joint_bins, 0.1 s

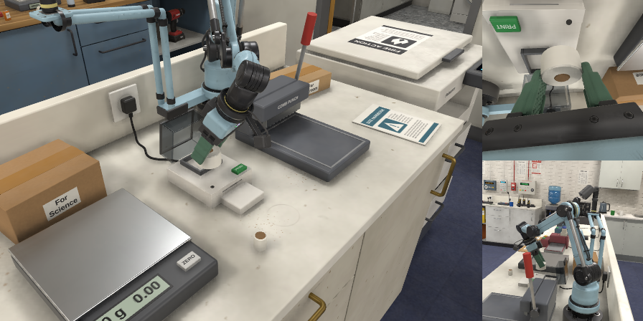R joints 38 29 120 -24 109 126, 241 -290 117, -49 -10 -87, 20 -98 0, 51. Camera 786 -781 582, -56 61 -56, 74 67 0

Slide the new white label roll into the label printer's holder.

131 121 135 129 129 129 112
